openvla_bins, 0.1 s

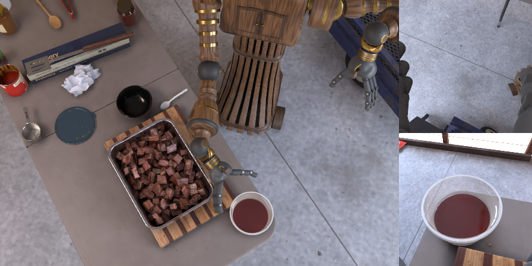R 148 233 1874, 63 77 9, -71 62 -33, 126, tips 0 -101 126, 23 100 130, 0 100 130, -23 100 130. L 525 -136 1714, -13 76 63, -73 -50 46, 126, tips 0 76 145, 23 -74 147, 0 -74 147, -23 -74 147. Camera 2868, -1 -37 -93

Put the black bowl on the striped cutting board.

131 134 139 127 129 131 255 128 129 129 128 126 129 128 126 129 128 126 129 128 128 128 128 128 128 255 128 128 128 128 128 128 128 128 128 128 128 128
